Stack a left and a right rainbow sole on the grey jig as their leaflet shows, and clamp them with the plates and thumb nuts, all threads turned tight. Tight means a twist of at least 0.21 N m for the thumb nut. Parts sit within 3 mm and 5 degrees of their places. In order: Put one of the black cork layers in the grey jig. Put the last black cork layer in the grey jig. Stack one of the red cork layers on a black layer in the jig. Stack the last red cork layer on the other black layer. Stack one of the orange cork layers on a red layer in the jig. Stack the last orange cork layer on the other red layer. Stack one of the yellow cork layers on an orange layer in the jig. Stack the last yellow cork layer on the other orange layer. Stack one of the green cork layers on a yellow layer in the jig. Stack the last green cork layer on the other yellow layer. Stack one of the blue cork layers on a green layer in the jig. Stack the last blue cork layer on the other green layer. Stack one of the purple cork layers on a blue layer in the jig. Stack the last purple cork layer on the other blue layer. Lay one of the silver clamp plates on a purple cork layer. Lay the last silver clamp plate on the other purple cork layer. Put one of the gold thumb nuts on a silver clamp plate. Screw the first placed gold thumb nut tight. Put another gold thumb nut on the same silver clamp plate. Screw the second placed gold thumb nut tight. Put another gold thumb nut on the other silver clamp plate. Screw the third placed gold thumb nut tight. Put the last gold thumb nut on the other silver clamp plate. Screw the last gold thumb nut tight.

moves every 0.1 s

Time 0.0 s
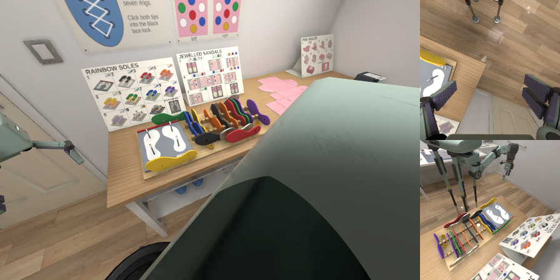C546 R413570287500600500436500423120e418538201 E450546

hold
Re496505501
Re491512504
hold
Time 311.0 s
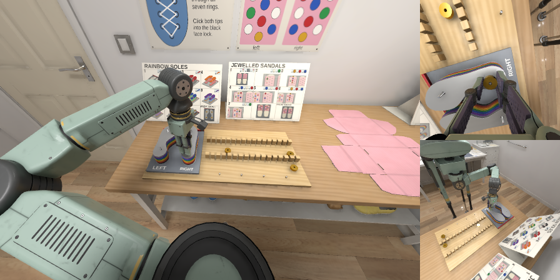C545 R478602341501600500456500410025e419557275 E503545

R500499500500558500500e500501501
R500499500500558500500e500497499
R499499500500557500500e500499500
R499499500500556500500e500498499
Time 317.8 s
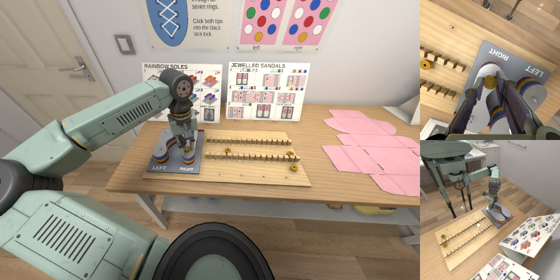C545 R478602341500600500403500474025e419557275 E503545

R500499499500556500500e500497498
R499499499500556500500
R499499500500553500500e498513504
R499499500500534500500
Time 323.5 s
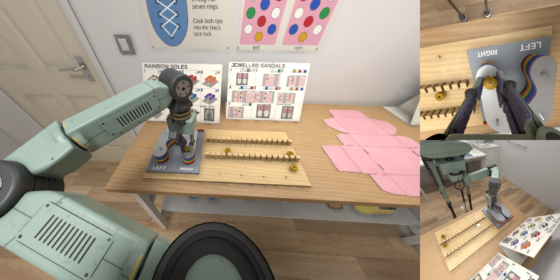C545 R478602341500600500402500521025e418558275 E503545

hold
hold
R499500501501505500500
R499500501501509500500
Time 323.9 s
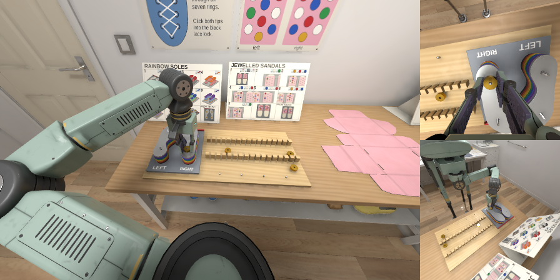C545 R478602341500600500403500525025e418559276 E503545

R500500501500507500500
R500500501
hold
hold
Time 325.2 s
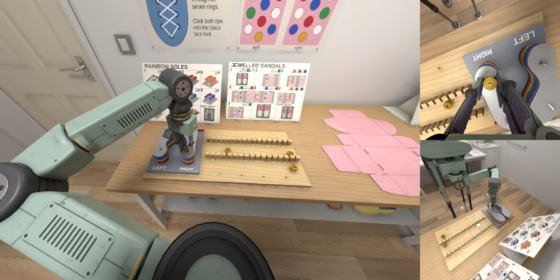C545 R478602341500600500410500543025e418561276 E503545

R501500501500504500500
hold
hold
R501500501501501499515
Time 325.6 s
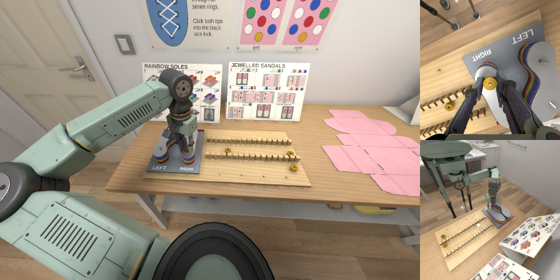C545 R478602341500600500411500546025e418561277 E503545

hold
R501500501500501500500
hold
hold
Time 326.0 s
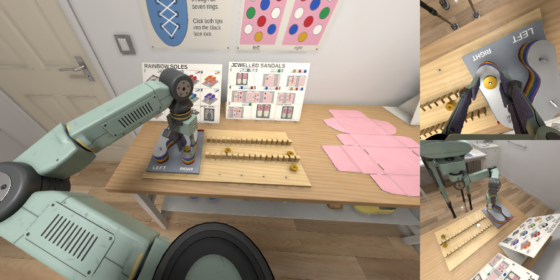C545 R478602341500600500411500546040e418561277 E503545

hold
hold
hold
R500489500500499500500
R502480501500496500500
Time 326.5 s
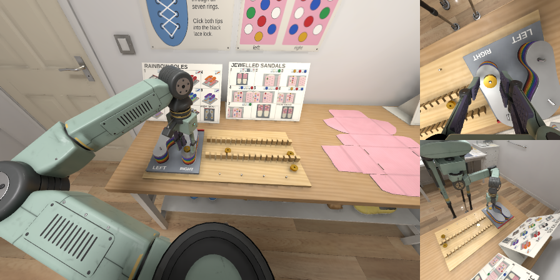C545 R479599341500600500411500545040e419560277 E503545

R507478502500483500500e506479502
R511485503500470500500e508475502
R514491504500463500500e509475502
R515497504500461500500e509478503
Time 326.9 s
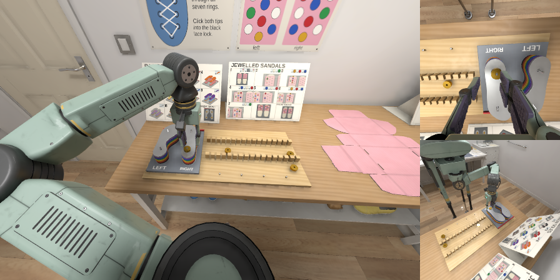C545 R483593342500600500400500503040e422551278 E503545

R515500504500461500500e509479503
R515500504500462499500e509483504
R515500504500461499500e506495509
R514500504500462500500e505500511
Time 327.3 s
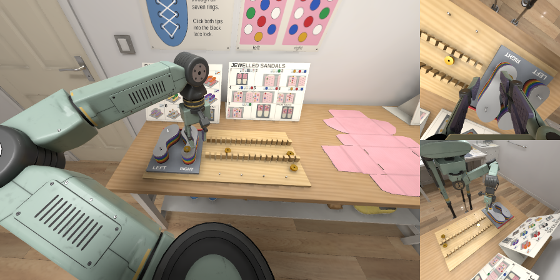C545 R490594344500600500414500449040e425544281 E503545

R514500504500462500500e505502513
R515499503500462500500e506498511
R515500503501462500500e506500512
R515500504501462500500e507498511
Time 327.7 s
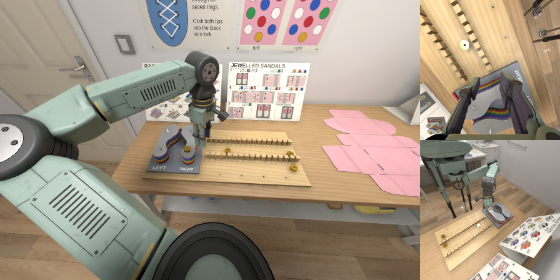C545 R496594345500600500455500411040e428544286 E503545

R515500504500462500500e506503513
R514500504500462500500e507500512
R515500504500461499500e506504514
R515500504500462499500e507500512
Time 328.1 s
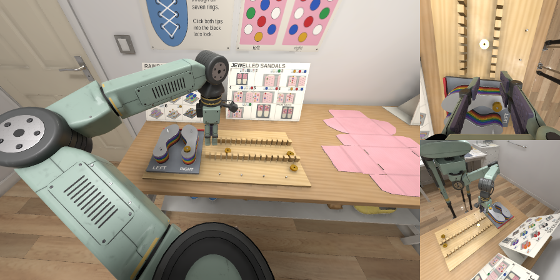C545 R503594347501600500510500401040e431545292 E503545

R515500504500462500500e508498511
R514500504500461500500e509499512
R514500504500462500500e508502512
R515500504500462500500e508503513
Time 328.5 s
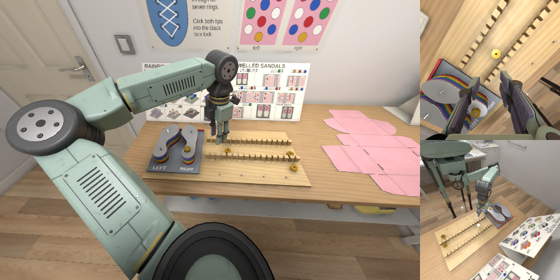C545 R509594349500600500562500422040e435544297 E503545

R515500504500462500500e509497510
R515500503500462500500e508501511
R515501503500461500500e509501511
R515503504500461500500e508506513
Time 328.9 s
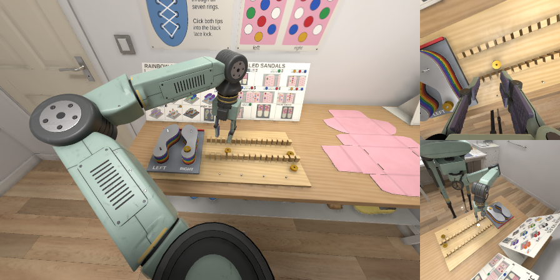C545 R515594350500600500595500467040e439544302 E503545

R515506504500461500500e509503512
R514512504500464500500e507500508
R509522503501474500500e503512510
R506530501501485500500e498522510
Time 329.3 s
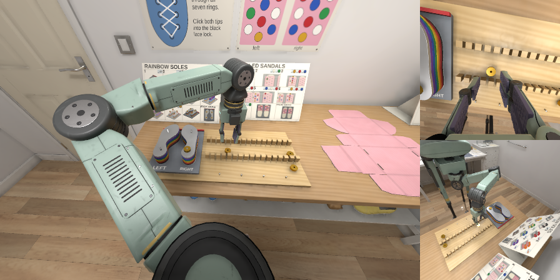C545 R520601352500600500599500512040e442547307 E503545

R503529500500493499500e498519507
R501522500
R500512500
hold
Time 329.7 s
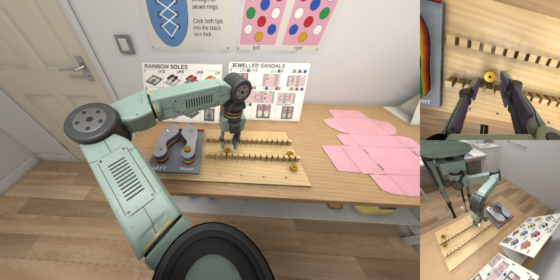C545 R521609352500600500599499516040e441553309 E503545

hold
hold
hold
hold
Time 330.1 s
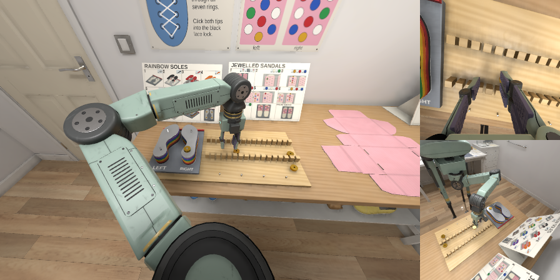C545 R521609352501600500599499516040e441553309 E503545

hold
hold
R504500499500499500500
R508501499
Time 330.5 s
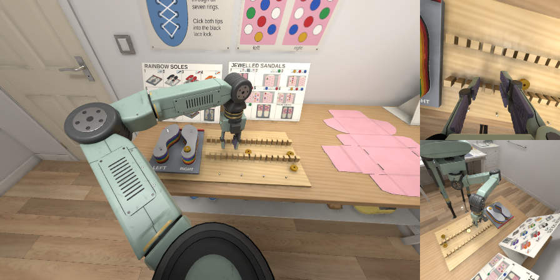C545 R522609352501600500599499516040e441553309 E503545

R509501499500499501500
R507500500
R504499500500499500500
hold
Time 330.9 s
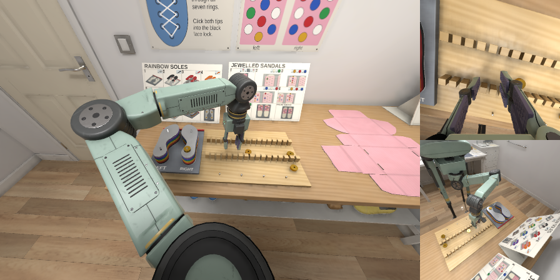C545 R524609352500600500598500517040e444552311 E503545

hold
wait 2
R510500499
R521500498
R534500497500499500500
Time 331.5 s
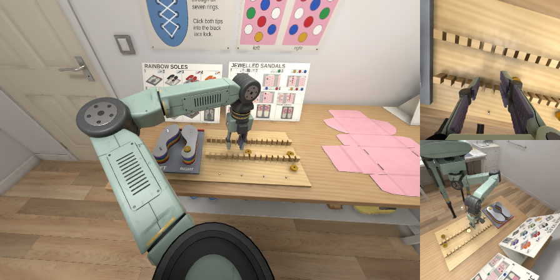C545 R528609351500600500598500518040e446551313 E503545

R540500496
R535501497
R524501498
R512500499
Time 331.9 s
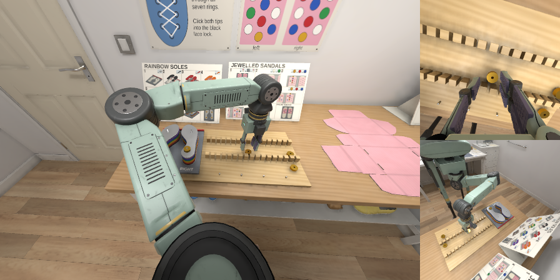C545 R542609350500600500598500519040e457550320 E503545

hold
hold
hold
hold
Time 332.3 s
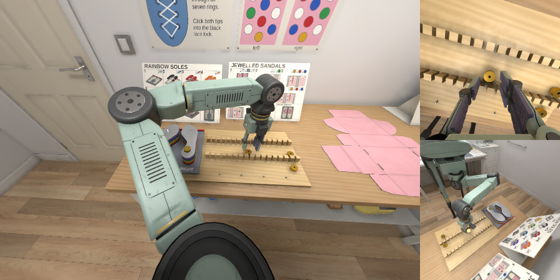C545 R543609350500600500598500519040e458550320 E503545

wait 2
R499503500
R499507500500499500500
R499508500
R500508500
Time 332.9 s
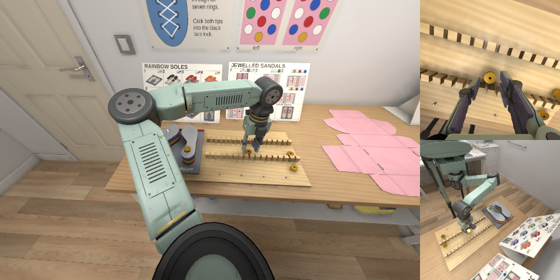C545 R543611350500600500598500519040e457550320 E503545

hold
hold
R500500500
hold
R500501500
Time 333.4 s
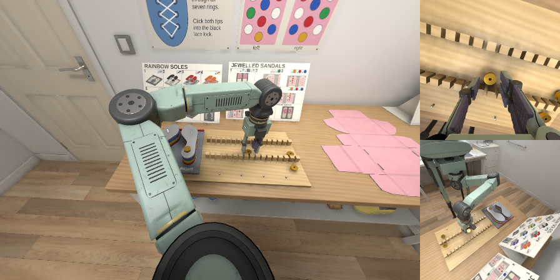C545 R543613350500600500598500519040e457551320 E503545

R500505500
R500509500
R500510500
R500509500
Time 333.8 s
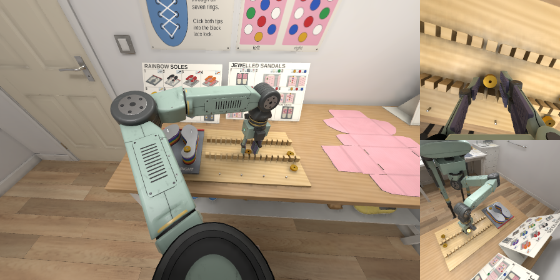C545 R543616350500600500598500519040e457552321 E503545

R500506500
hold
hold
R500499500500500500460
hold
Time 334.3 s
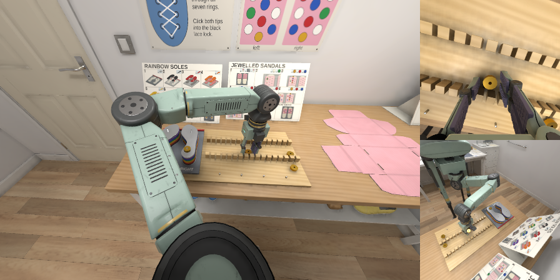C545 R543617350500600500598500519040e457553321 E503545

R500500500
hold
hold
hold
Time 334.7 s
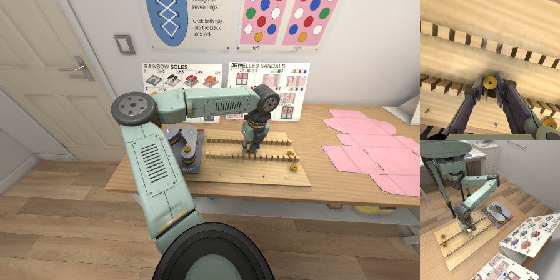C545 R543617350500600500598500519026e457553321 E503545

hold
hold
hold
hold
R500490500
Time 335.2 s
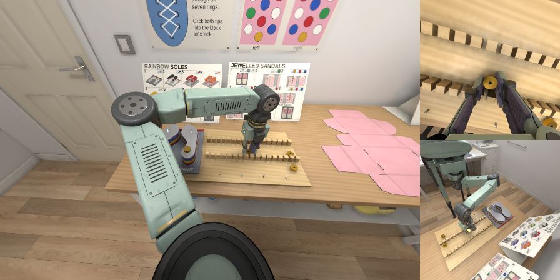C545 R543617350500600500598500519025e457553321 E503545

R500477500
R499460500e502486495
R496451501500497500500
R484456505500485500500e494482488
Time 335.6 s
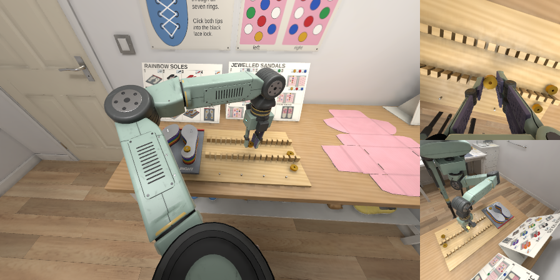C545 R542602350500600500598499521025e457547319 E503545

R470469509499472500500e483496487
R461485512499465500500e477503485
R458495513499463500500e476499481
R459500512500463501500e478493478
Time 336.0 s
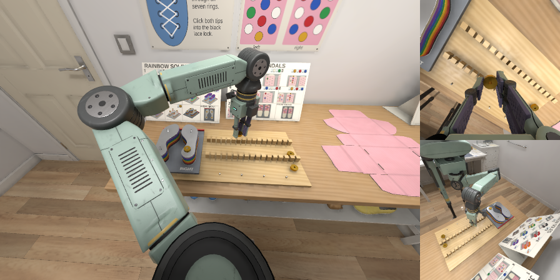C545 R528594354501600500578500563025e449545312 E503545

R458500512500462501500e480491477
R457500513500462501500e480502482
R458500513500462500500e480509485
R459501512500463500500e483505484
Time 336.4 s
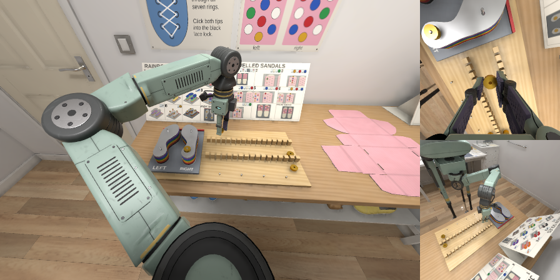C545 R510594360501600500532500595025e440546303 E503545

R459500512500463501500e486497482
R459499512500463501500
R458500513500462501500
R459501512500463500500
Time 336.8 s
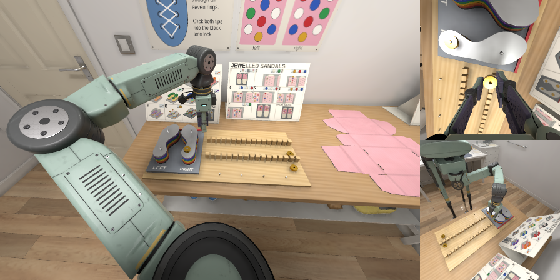C545 R492594365500600500477500597025e435544296 E503545

R463501511500467500500
R474505508501477500500
R485510504501486501500
R494508501
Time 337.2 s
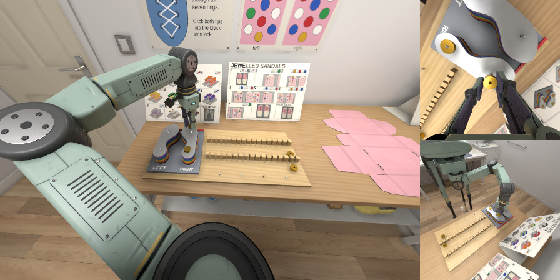C545 R480596368500600500444500583025e432543292 E503545

R498503500500499500500
R500500500
hold
hold
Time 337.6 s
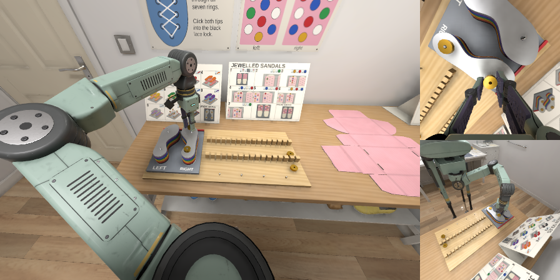C545 R480597368500600500443500582025e432543292 E503545

R501501500500497500500
R501503500500494500500
R501505500
R500505500
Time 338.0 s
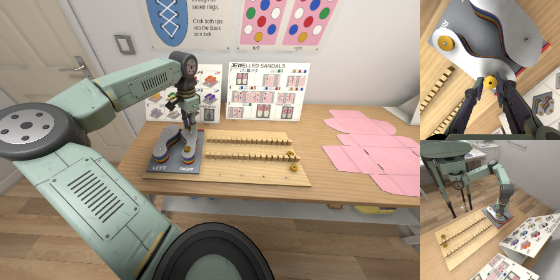C545 R480599368500600500439500579025e432543292 E503545

R500503500
hold
hold
R500505500
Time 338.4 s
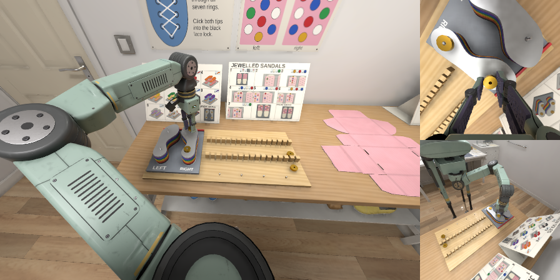C545 R480599368500600500439500579025e432543292 E503545

R500509500
hold
R500502500500499500500
hold
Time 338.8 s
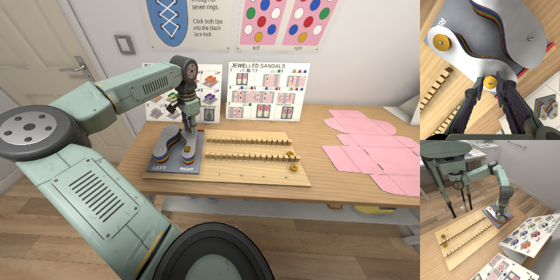C545 R480601369500600500438500579025e432544292 E503545

hold
R500501500500523500500
R500501500500546500500e495517505
R500501500500556500500
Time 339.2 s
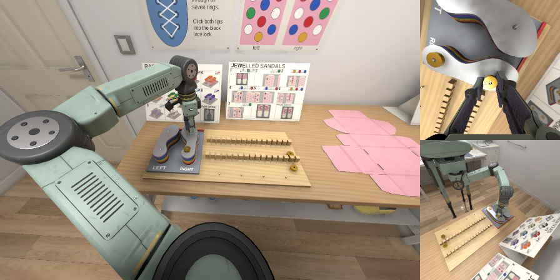C545 R480601368500600500477500597025e431547293 E503545

R500501500500557500500
R500501500500556500500
R500501500500558500500
R501501501500558500500
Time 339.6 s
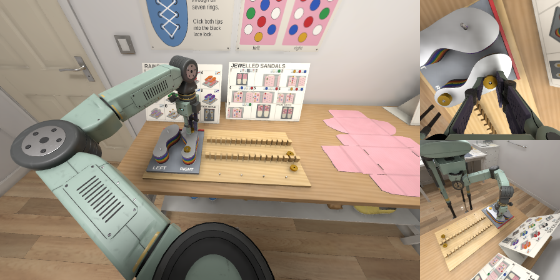C545 R480601368500600500556500583025e429554295 E503545

R501501501500558500500
R501501501500557500500
R501501501500557500500e500502500
R501501500500558500500
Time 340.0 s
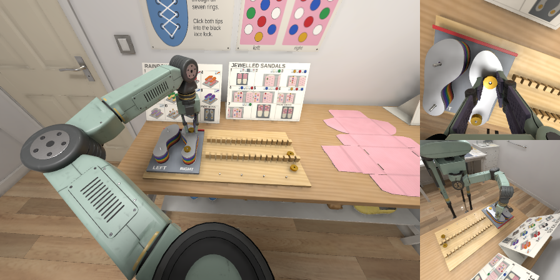C545 R480601368500600500599500515025e429557296 E503545

R501501500500558500500
R501501500500558500500e500498500
R501501500500557500500
R502501500500557500500e500503501
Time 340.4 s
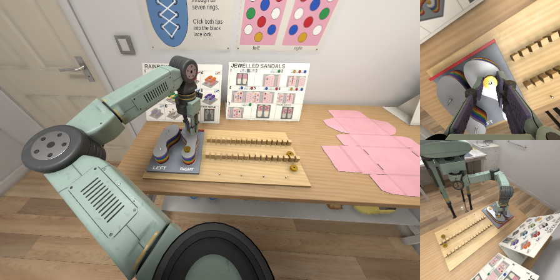C545 R480601369500600500578500437025e429558296 E503545

R502501500500557500500e501496499
R502501500500557500500
R502501500500557500500
R502501500500557500500e500500500
